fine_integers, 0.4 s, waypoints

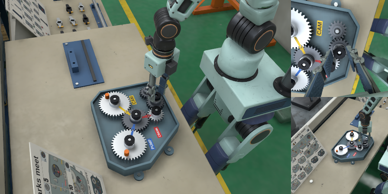R 299 -32 101, 0 0 -100, -91 -41 1, 38. Base. Camera 605 551 828, -27 -60 -75, -94 34 7
29858,-3188,10116,26362,-16987,-35,3800,0,0,0

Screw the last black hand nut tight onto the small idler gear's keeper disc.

29910,-3150,10124,26438,-16974,32,1819,16,-25,4
